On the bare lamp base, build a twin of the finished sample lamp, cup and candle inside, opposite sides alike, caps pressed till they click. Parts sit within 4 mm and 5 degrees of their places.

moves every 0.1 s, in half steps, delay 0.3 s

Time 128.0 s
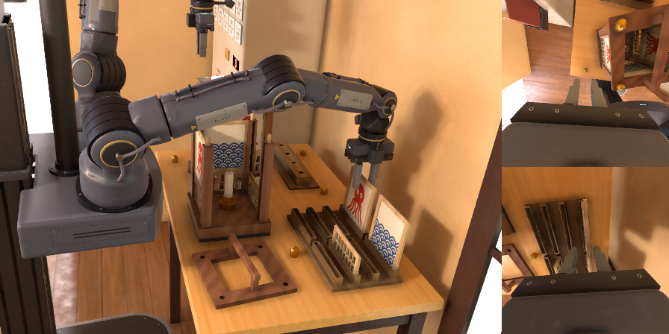C526 R581655541501600500597499525032e516576500 L467601643501600500532500405020e408517596

R497498499500500500468
hold
hold
hold
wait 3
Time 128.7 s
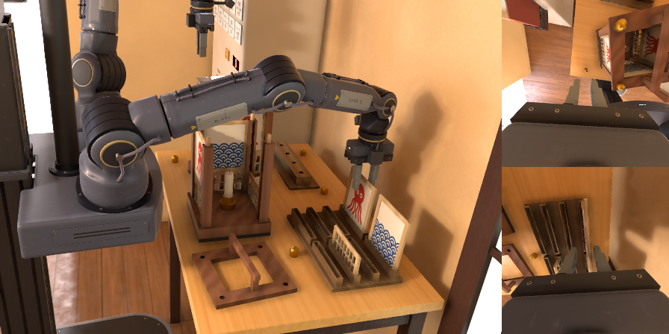C526 R581655541501600500597499525032e516576500 L467601643501600500532500405020e408517596

hold
R499496498
R499478498
R497458499
R496436500
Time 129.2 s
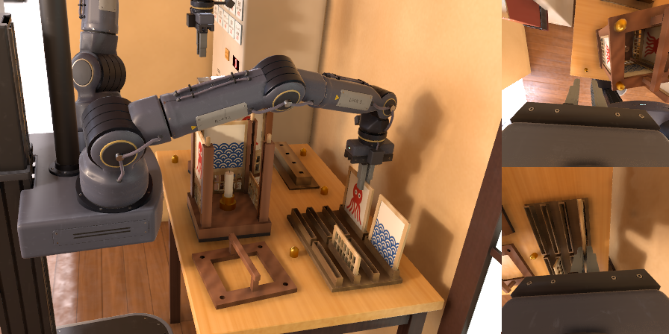C526 R581655541501600500597499525005e516576500 L467601643501600500532500405020e408517596

R489418500
R475404501
R456398503
R436402505
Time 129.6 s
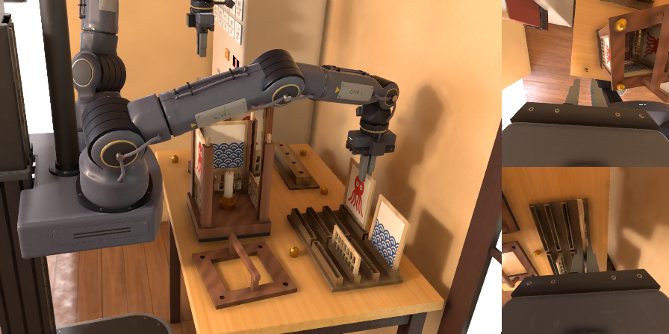C526 R581647541501600500597499525005e515572500 L467601643500600500532500405020e408517596

R421414506501500502500
R409422508
R403428508
R401430509
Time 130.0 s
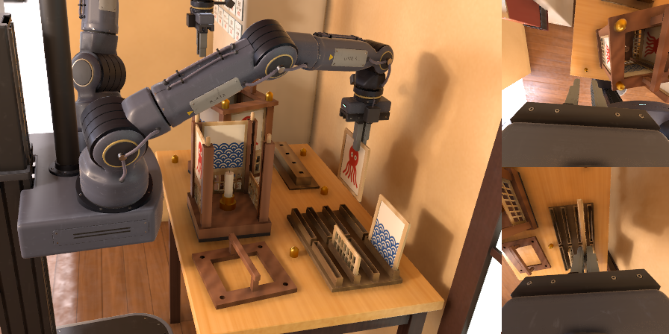C526 R572626542501600500597499525005e508556496 L467601643500600500532500405020e408517596

R404432510
R404432510
R403432508
R401432509
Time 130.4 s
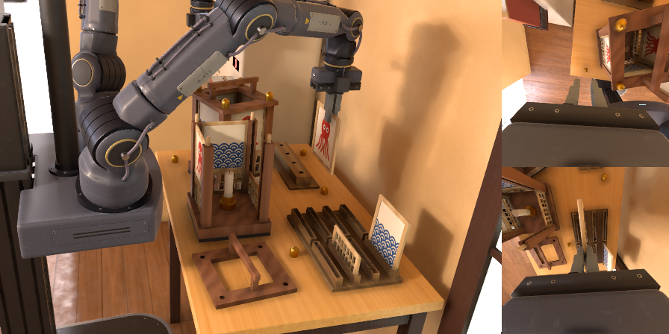C526 R549608545501600500597499525005e493536488 L467601643500600500532500405020e409517596

R404432510499500503500
R415440508
R427450506
R450474504
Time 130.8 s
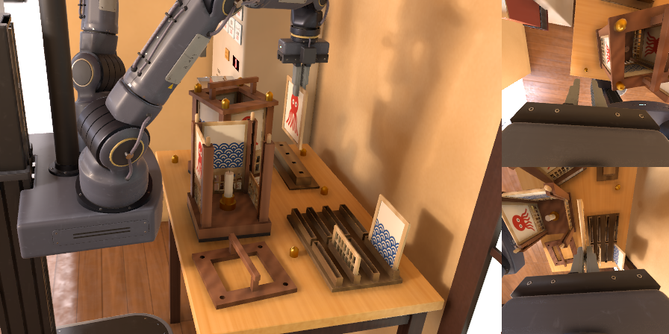C526 R528593547501600500597499525005e481526483 L467601643500600500532500405020e409517596

R471496502
R487502500
hold
hold
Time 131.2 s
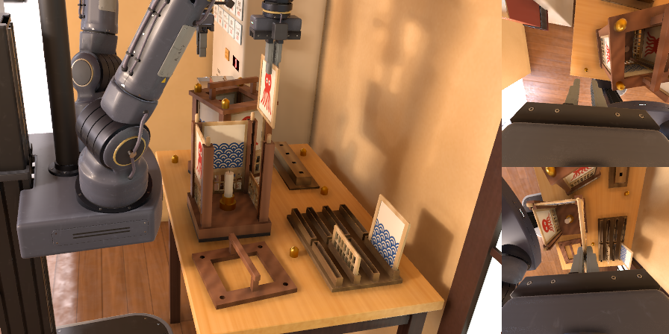C526 R515585549500600500597500525005e475524481 L467601643501600500532500405020e409517596

hold
R499500496
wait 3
R497508499502498499500
R497520499501498497500
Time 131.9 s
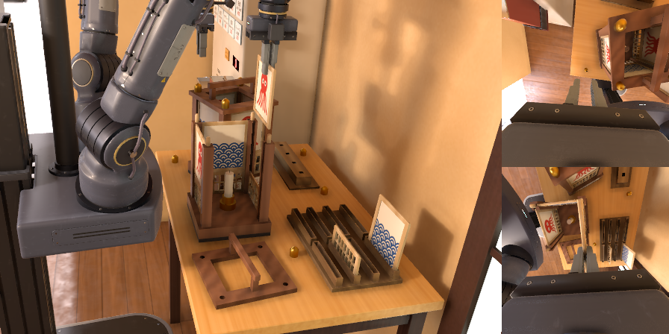C526 R514585549500600500597500525005e475523481 L467601643501600500532500405020e409517596

R497526499
R499526498
R499524498
R499520498
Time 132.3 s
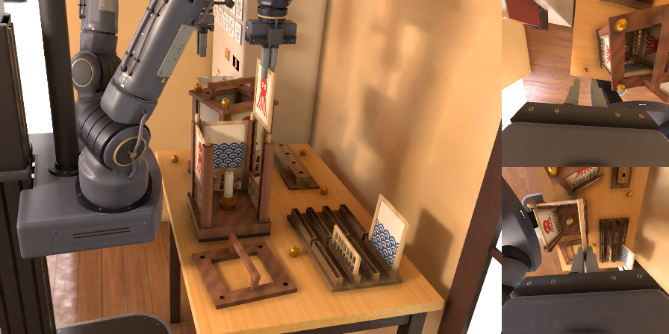C526 R514589549501600500597499526005e475523480 L467601643501600500532500405020e409517596

R499516498
R497514497
R497508497
hold
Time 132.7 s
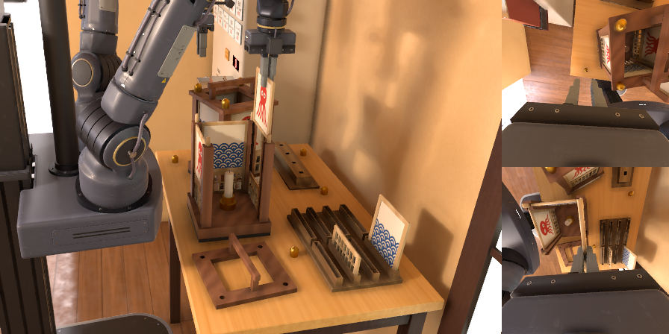C526 R514594549501600500597499526005e476524481 L467601643501600500532500405020e409517596

hold
R499516498
R499538498
R497556499
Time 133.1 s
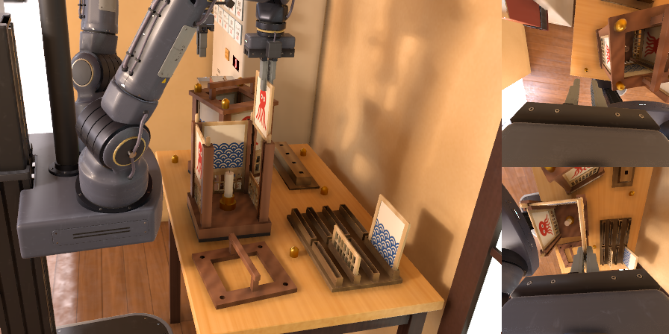C526 R514595549501600500597499526005e476524481 L467601643501600500532500405020e409517596

R497566499
R499572498
R499572498
R497570499
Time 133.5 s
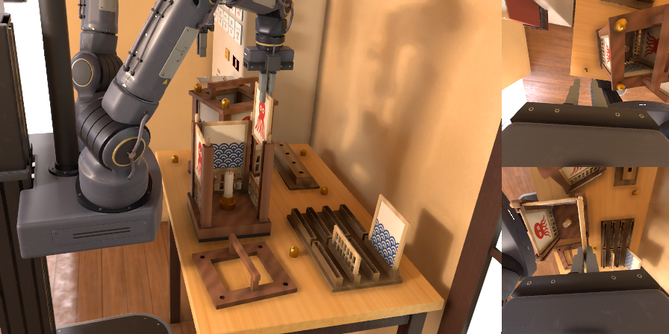C526 R514605549501600500597499526005e478525482 L467601643501600500532500405020e409517596

R497568499
R499556498
R499542498
R499530496
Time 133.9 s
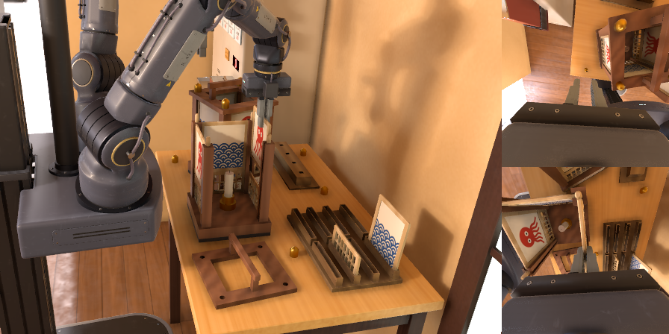C526 R514621549501600500597499526005e482527485 L467601643501600500532500405020e409517596

R497520497
R497510499
hold
hold
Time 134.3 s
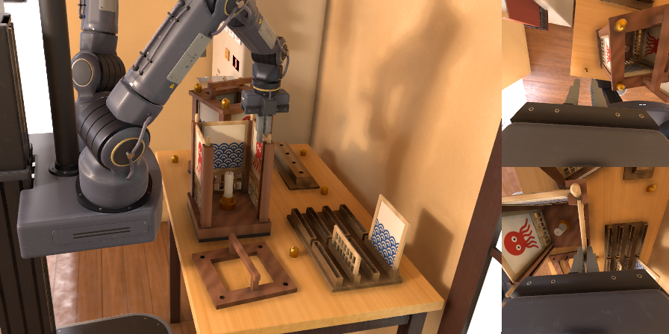C526 R514630549501600500597499526005e485530488 L467601643501600500532500405020e409517596

R499502498500500500519
hold
hold
hold
hold
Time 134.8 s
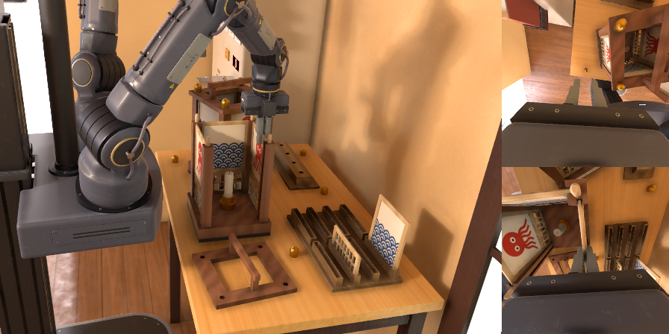C526 R514631549501600500597499526005e485530489 L467601643501600500532500405020e409517596

hold
R497496499
R497480499
R499462498
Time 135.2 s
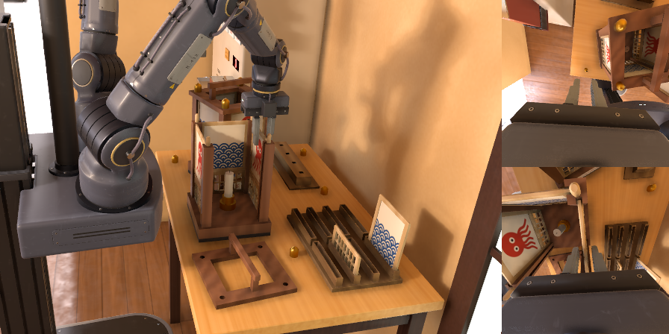C526 R514631549501600500597499526024e486530489 L467601643500600500532500405020e409517596

R501446497
R507444495
R538468488
R573498477
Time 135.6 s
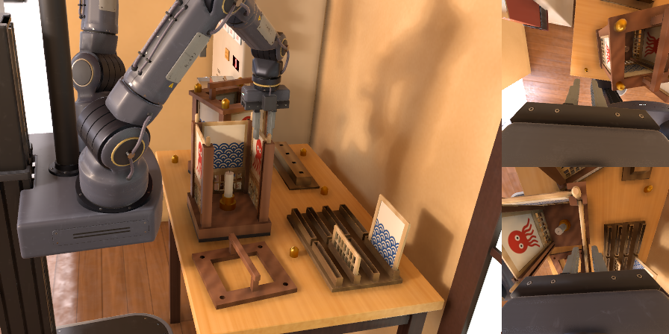C526 R514626549501600500597499526024e484529487 L467601643501600500532500405020e409517596

R593530463501500502500
R591552453
R587562442
R578560435
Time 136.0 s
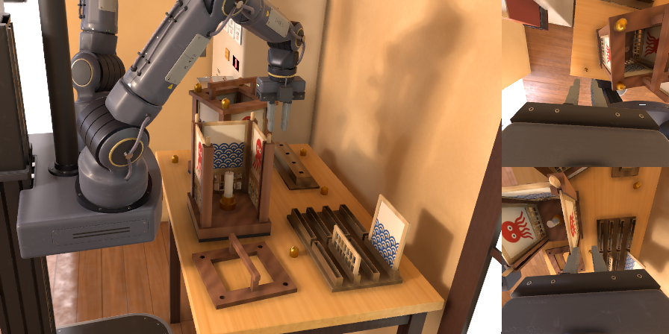C526 R525621546501600500597499526024e485530485 L467601643501600500532500405020e409517596

R570562425
R565564416e541538466
R560562414
R555562411
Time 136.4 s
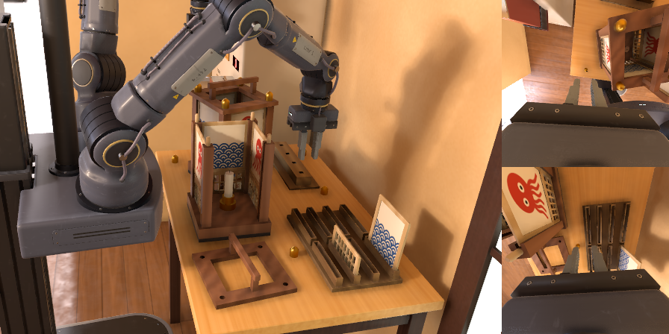C526 R544635533500600500597500526024e495537483 L467601643501600500532500405020e409517596

R552560410
R550558411500500500500
R545554421
R540550430
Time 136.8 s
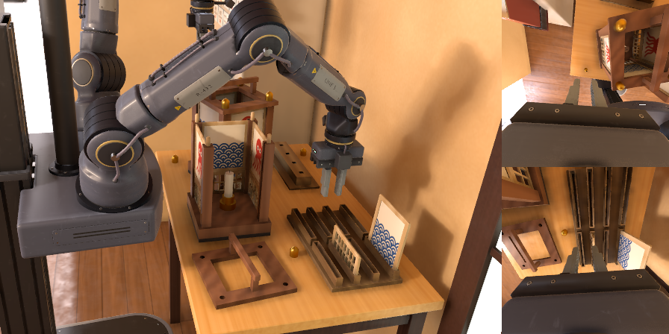C526 R556649513500600501597500526024e503546475 L467601642501600500532500405020e409517596

R524538457
R509530479
R502516493
R499504498
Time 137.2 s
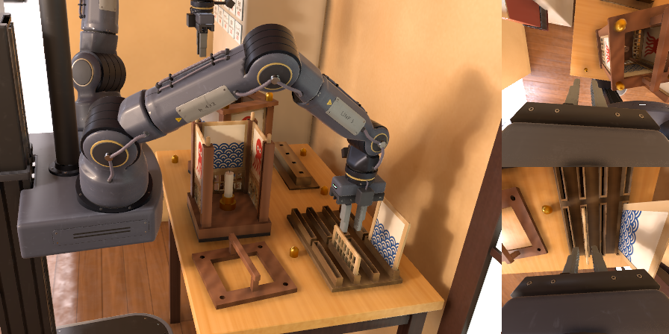C526 R566661497499600501597500526024e509555468 L467601642501600500532500405020e409517596

hold
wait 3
R496498501
hold
R498498501
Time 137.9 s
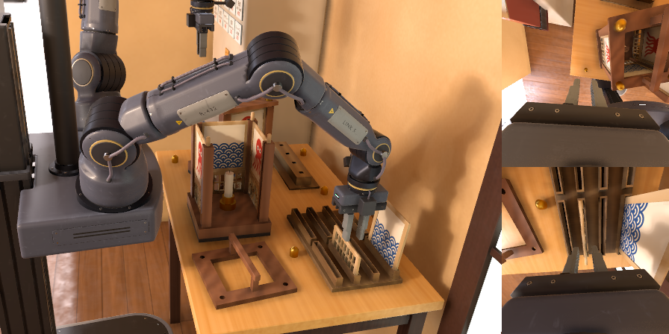C526 R567664496500600501597500526024e511558467 L467601642501600500532500405020e409517596

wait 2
R497510499498502501500
R496522500
R497526499
R497524499
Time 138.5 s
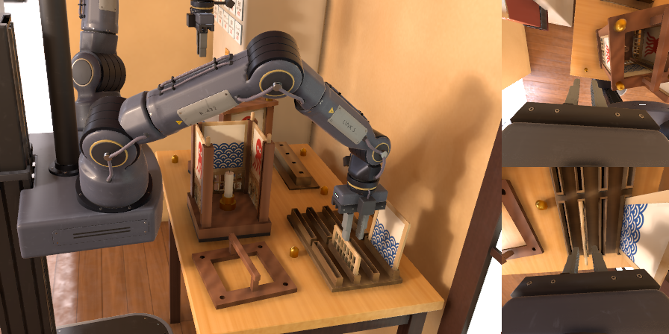C526 R567664496500600501597500526024e511558467 L467601642500600500532500405020e409517596

R497518499
R498514501
R498508501
hold
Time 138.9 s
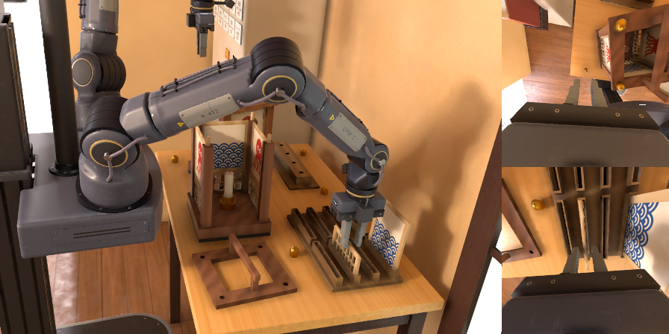C526 R566669496499600500597501525024e512561468 L467601642500600500532500405020e409517596

hold
R497498499500500500476
hold
hold
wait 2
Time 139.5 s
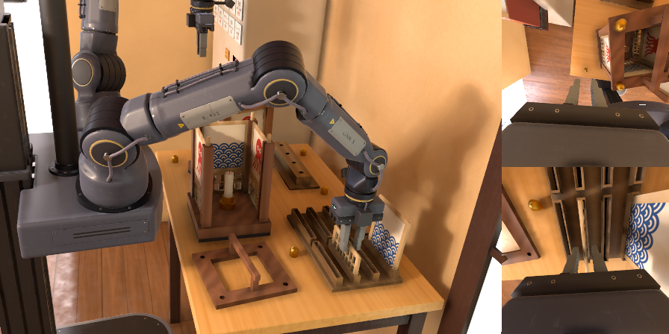C526 R566672496500600500597501525024e513562468 L467601642501600500532500405020e409517596

hold
R500494500
R500478500
R496458501
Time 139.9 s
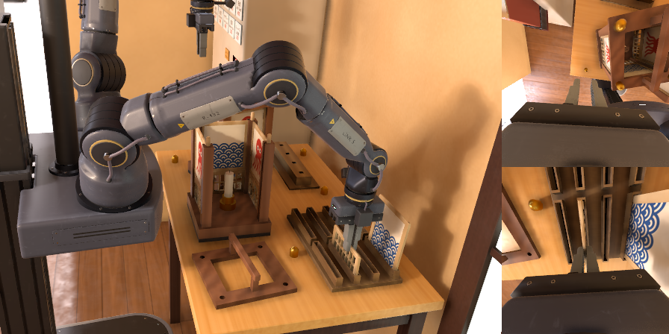C526 R566671496499600500597501525005e513562468 L467601642501600500532500405020e409517596

R487438505500492500500
R474424512500482500500
R455416523500470500500
R437408532500458500500
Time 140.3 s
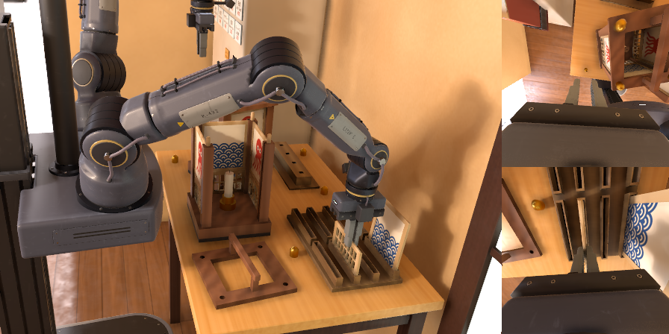C526 R566667496500600500597500525005e512559468 L467601642500600500532500405020e409517596

R432406536500454500500
R430408537500452500500
R428412537501450502500
R425414539501448502500
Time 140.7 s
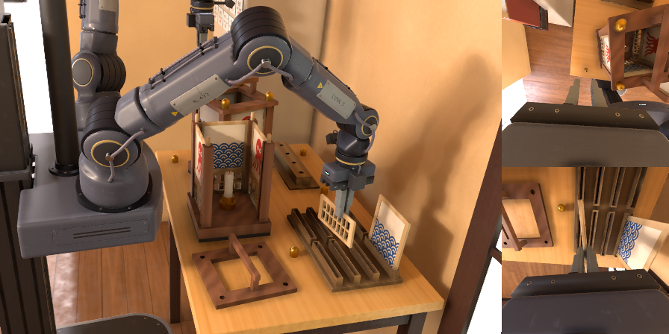C526 R557649501500600500589500546005e502546466 L467601642500600500532500405020e409517596

R423418539500446500500
R420420543500444500500
R418426543501442502500
R416430544501440502500
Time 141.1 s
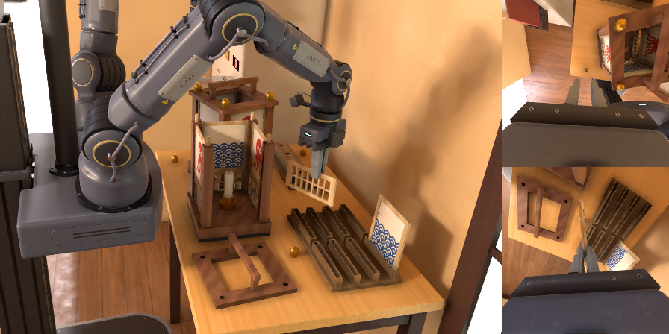C526 R542629509501600500566500575005e490534463 L467601642500600500532500405020e409517596

R412434545500438500500
R409438549500436500500
R418448543501444502500
R430460537499452503500
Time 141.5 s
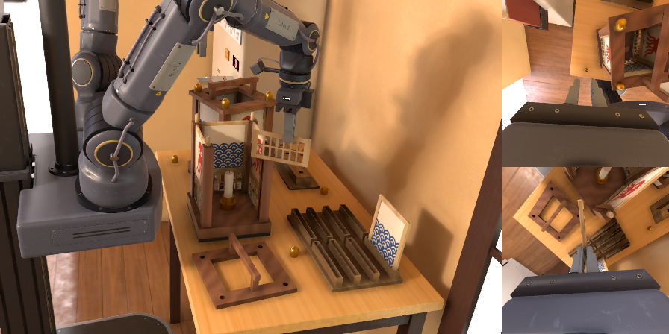C526 R524613519501600500527499596005e478527461 L467601642500600500532500405020e409517596

R451482524501466502500
R471502513501482502500
R487506505500492500500
R496502501500498500500
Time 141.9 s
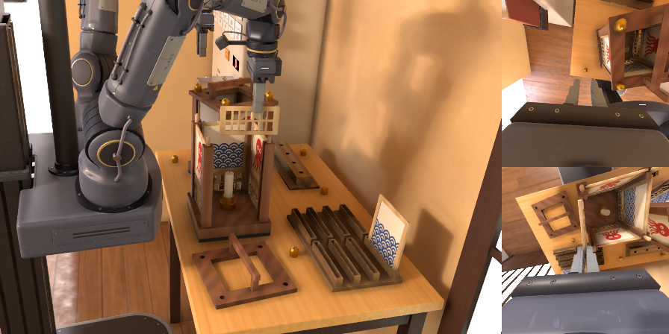C526 R505601530500600500480500598005e472523461 L467601642500600500532500405020e409517596

hold
hold
hold
hold
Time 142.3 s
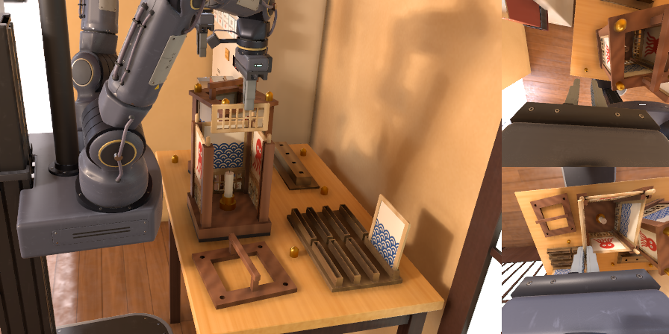C526 R503602531500600500474500597005e472524462 L467601643500600500532500405020e409517596

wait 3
R499510496
R496520495
R497526497497500499500
R499528498
R499526498
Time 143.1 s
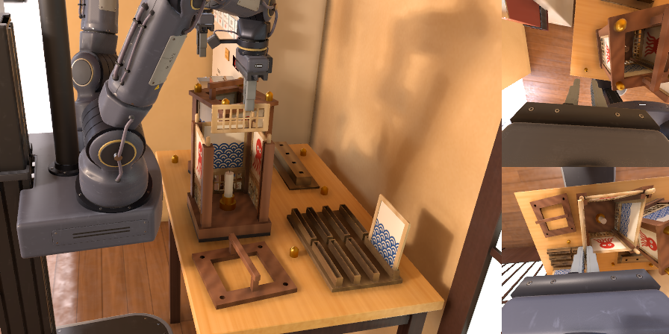C526 R503603531500600500475500597005e472524462 L467601643501600500532500405020e409517596

R497520499
R497516497
R499514498
hold
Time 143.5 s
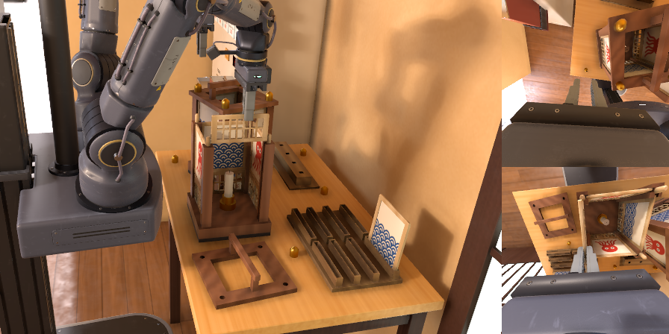C526 R503609531500600499475501597005e475524463 L467601643501600500532500405020e409517596

R497502499
hold
hold
R499518498502498499508
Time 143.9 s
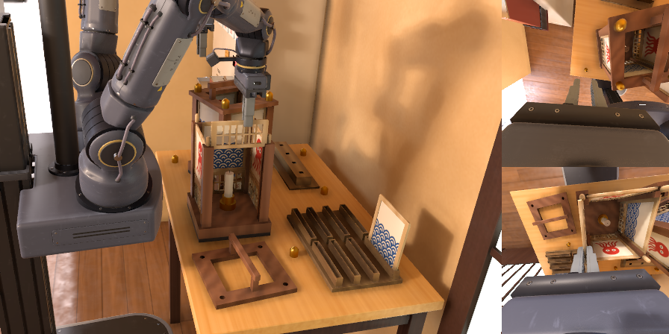C526 R503612531500600499475501597005e476525463 L467601643501600500532500405020e409517596

R499538498
R499556498500500500500
R497570499
R497572499507500502500
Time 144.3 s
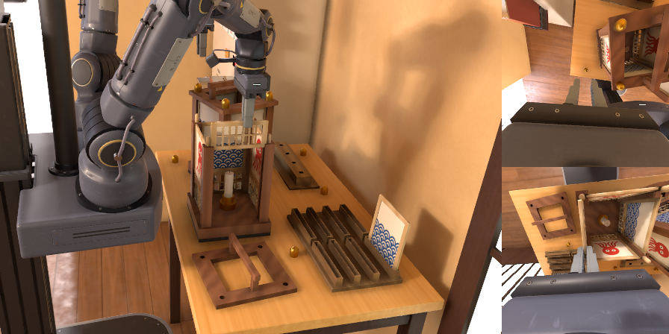C526 R503615531501600500474501597005e477526464 L467601643501600500532500405020e409517596

R497574499514500503500
R497572499518500504500
R497572499519500506500
R497570499517500505500
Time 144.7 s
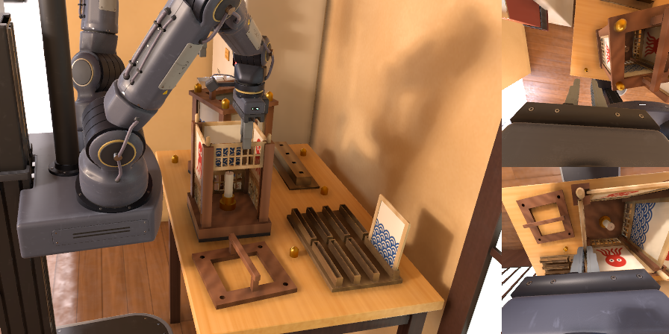C526 R503628531500600501474499597005e483529466 L467601643501600500532500405020e409517596

R498572501514500503508
R498574501511500502500
R497570499
R497560499
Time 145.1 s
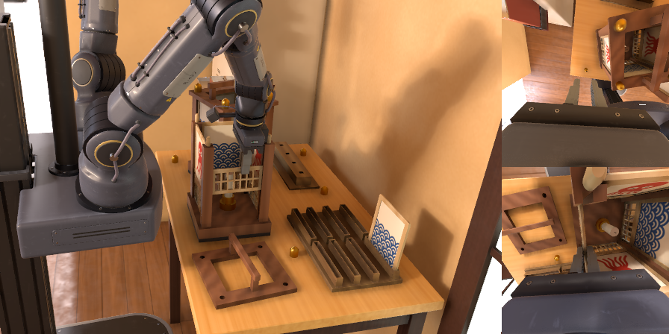C526 R503644531496599514474486596006e490534466 L467601642501600500532500405020e409517596

R498544501500500500500
R500532500
R499522498
R497512499
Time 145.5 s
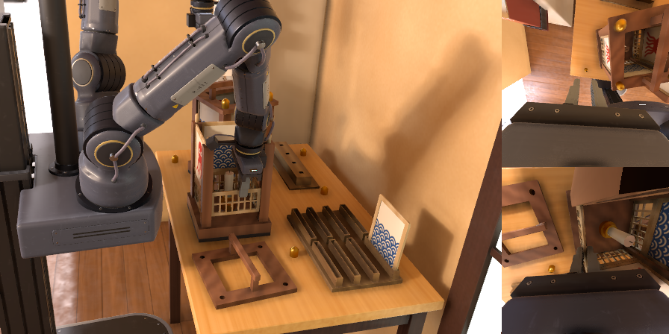C526 R503661531495598518475481595007e500542472 L467601642501600500532500405020e409517596

R497504499
hold
hold
R497502499500500500526
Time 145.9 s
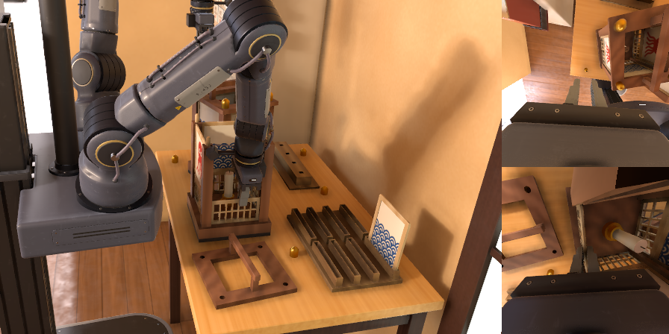C526 R503665531495598518475481595007e502544474 L467601642501600500532500405020e409517596

hold
hold
hold
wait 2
R497488499
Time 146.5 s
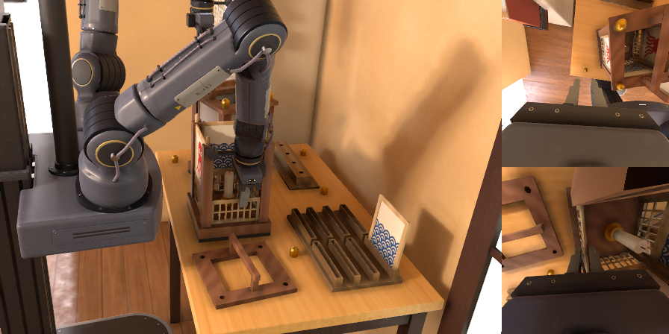C526 R503665531495598518475481595021e502544474 L467601643500600500532500405020e409517596

R499472498
R499452498
R501434497
R505416490500504500500
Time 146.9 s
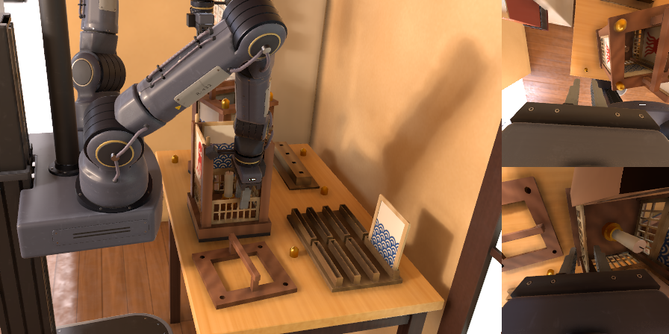C526 R503663531495598518475481595032e501544474 L467601643500600500532500405020e409517596

R511398479500510500500
R523404459498516501500
R538426435496526500500
R553454418496536500500
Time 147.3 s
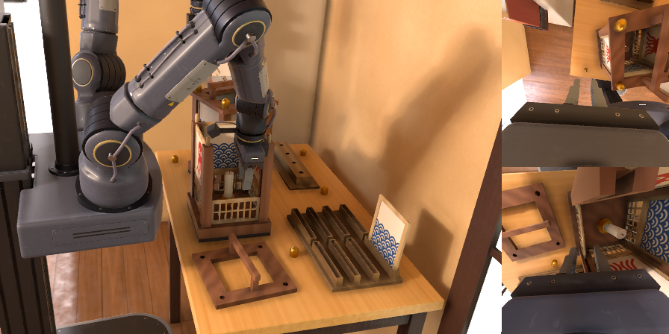C526 R504647529496598518477481596032e494537465 L467601643500600500532500405020e409517596

R565484410496542500500
R576506418494546502500
R592512432494554502500
R602514452492556501500
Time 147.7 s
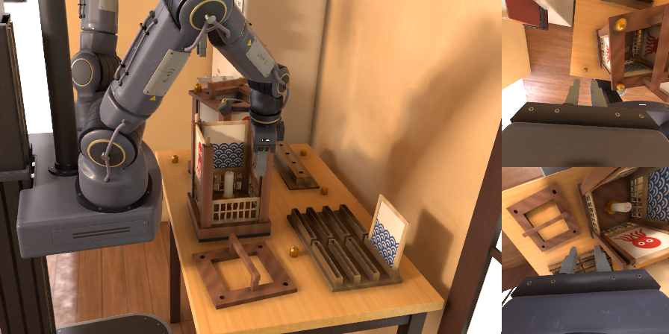C526 R515634512501599516503484599032e477529452 L467601642501600500532500405020e409517596

R608512469492556501500
R613512484492556501500
R611512495494554502500
R614512502494554502500
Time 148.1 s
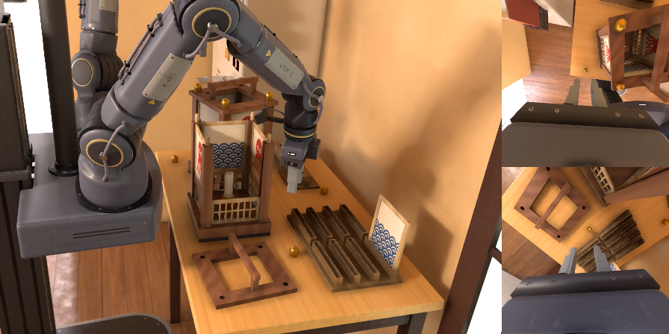C526 R534636501504599511538489592032e482532452 L467601642501600500532500405020e409517596

R614512507494552502500
R612512509495552504500
R610512508495552504500
R605512508497550503500
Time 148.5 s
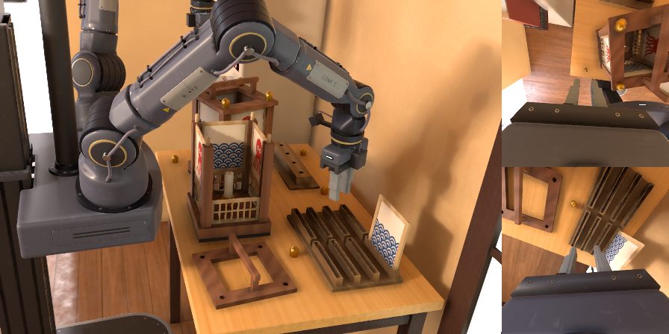C526 R559639500504600504572494569032e496541459 L467601642501600500532500405020e409517596

R593512508497544503500
R564514506498532501500
R534520505500516500500
R513518501500506500500
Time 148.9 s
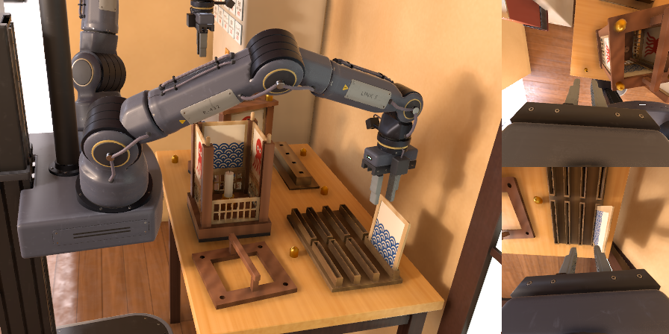C526 R586642501500600500594500533032e514563475 L467601642501600500532500405020e408517596

hold
hold
hold
hold
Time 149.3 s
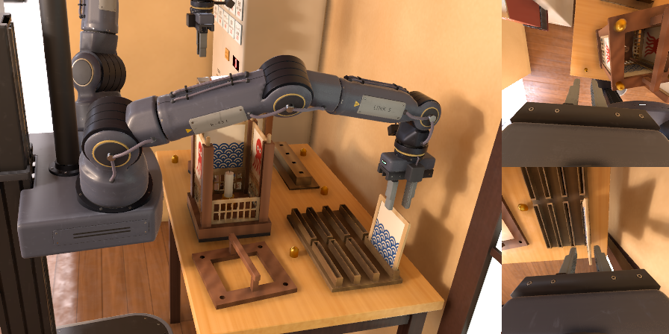C526 R591645501500600500597500525032e517571479 L467601642501600500532500405020e408517596

hold
R496498501
hold
R498498501
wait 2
